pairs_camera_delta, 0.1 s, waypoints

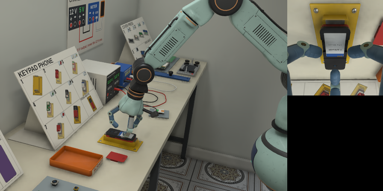R -76 131 1261, -30 86 42, -71 9 -69, 46, tips 0 -31 133, 27 15 133, -27 16 133. Base. Camera 654, 9 -92 -38

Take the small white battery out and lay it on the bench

position x=-1 y=+15 z=+6 rotation rx=+0.2 ry=-0.4 rz=+0.5 grip=-1 thumb thumb_x=+0 thumb_y=+0 thumb_z=+0 index index_x=+0 index_y=+0 index_z=+0 middle middle_x=+0 middle_y=+0 middle_z=+0 | base forward=+0 left=+0 turn_left=+0.0
